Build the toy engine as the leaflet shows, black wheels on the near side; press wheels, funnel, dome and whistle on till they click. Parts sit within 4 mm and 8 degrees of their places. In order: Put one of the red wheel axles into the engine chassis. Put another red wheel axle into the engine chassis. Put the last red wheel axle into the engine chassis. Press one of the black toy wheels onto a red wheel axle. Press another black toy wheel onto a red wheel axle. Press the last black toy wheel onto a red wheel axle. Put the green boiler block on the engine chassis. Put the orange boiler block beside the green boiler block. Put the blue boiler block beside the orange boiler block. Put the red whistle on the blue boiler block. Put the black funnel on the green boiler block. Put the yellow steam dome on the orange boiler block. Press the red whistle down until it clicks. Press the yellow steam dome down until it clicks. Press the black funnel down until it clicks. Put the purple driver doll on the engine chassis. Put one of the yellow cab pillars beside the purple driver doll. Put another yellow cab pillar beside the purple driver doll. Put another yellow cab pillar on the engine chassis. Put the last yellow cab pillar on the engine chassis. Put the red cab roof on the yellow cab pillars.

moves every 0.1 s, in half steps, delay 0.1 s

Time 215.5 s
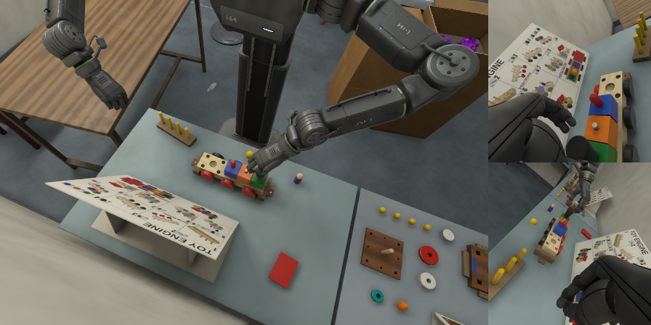C562 R418643371500600500580500440000t509540601i518539604m506537557r492534551l482533546e390588456 L521656333498600502595501530043t512489604i520432606m506432606r492466555l482467548e612585354

L485512590498538499500l500500501e489500492
L483520600498540499500l501500501
L482534598498538499500
L485552587498536499500
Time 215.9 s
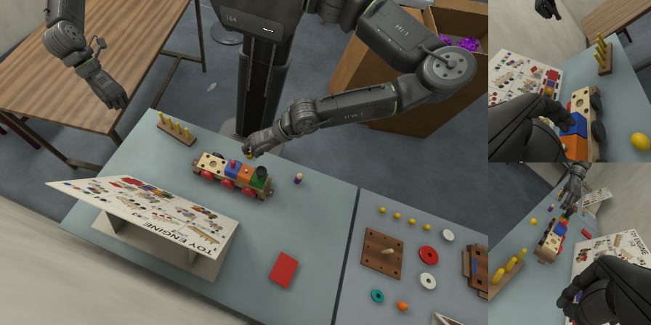C562 R418643371500600500580500440000t509540601i518539604m506537557r492534551l482533546e390588456 L518658348499600501600501510044t512489604i520432606m506432606r492466555l482467549e610585353

L489568568500530500500
L494578547500524500500
L498578528500516500500
L500570517500510500500
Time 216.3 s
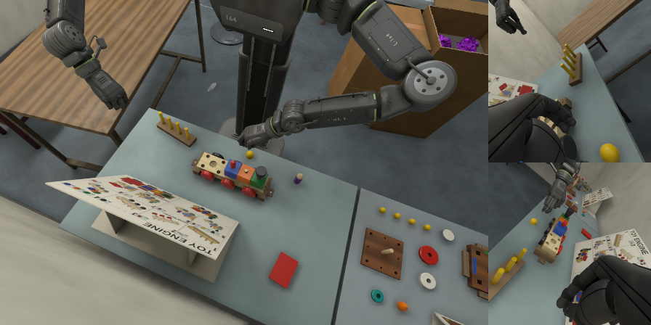C562 R417643371500600500580500440000t509540601i518539604m506537557r492534551l482533546e390588456 L516671359500600500600500492044t512489604i520432606m506432606r492466555l482467550e605591350

L500558510500506500500
L501546508
L501532506500502500500
hold
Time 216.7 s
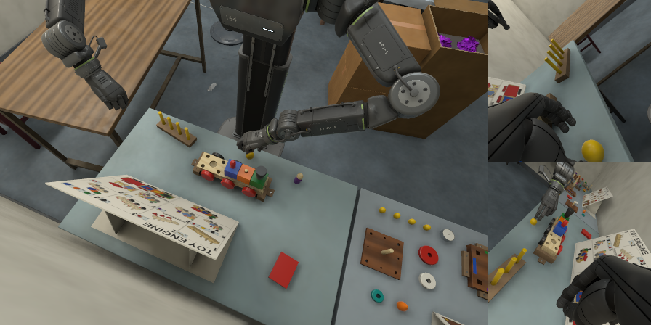C562 R417643371500600500580500440000t509540601i518539604m506537557r492534551l482533546e390588456 L516682361500600501599500488044t512489604i520432606m506432606r492466555l482467550e601598349

L502506501
hold
hold
hold
L500510500
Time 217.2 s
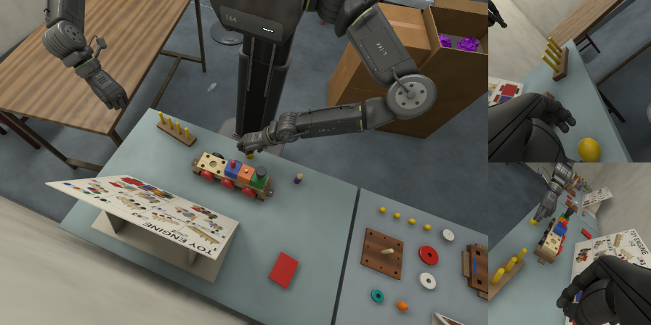C562 R417643371500600500580500440000t509540601i518539604m506537557r492534551l482533546e390588456 L516683360500600501599500488044t512489604i520432606m506432606r492466555l482467550e601599349

L500522500
L500532500
L502534501
L502530501
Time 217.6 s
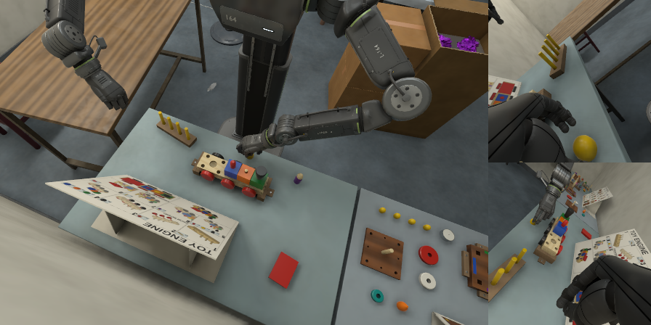C562 R417643371500600500580500440000t509540601i518539604m506537557r492534551l482533546e390588456 L516688360500600501599500488044t512489604i520432606m506432606r492466555l482467550e599602349

L502526501
L502516501
hold
hold
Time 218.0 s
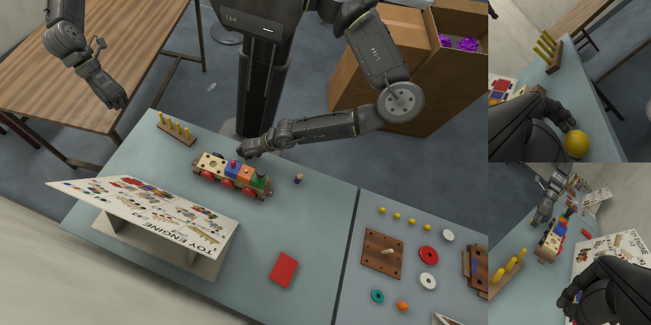C562 R417643371500600500580500440000t509540601i518539604m506537557r492534551l482533546e390588456 L516691360500600501599500488044t512489604i520432606m506432606r492466555l482467550e598604349

Lt500497500i500503500m500504500
Lt500495500i500505500m500506500
Li500505500
Lt500495500i500506500m500506500
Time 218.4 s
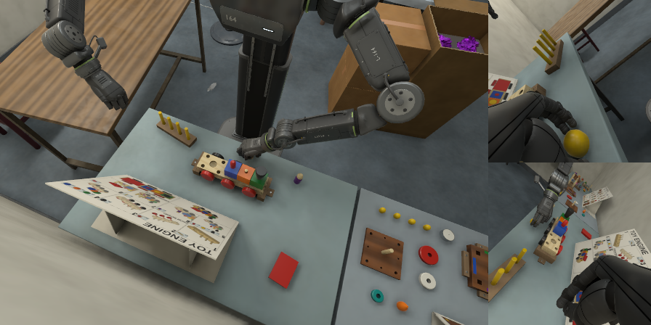C562 R417643371500600500580500440000t509540601i518539604m506537557r492534551l482533546e390588456 L516691360500600501599500488037t512486605i520435606m506437606r492466555l482467550e598604350

Lt500496500i500506500m500506500
Lt500496500i500506500m500506500
Lt500496500i500506500m500506500
Lt500496500i500506500m500507499
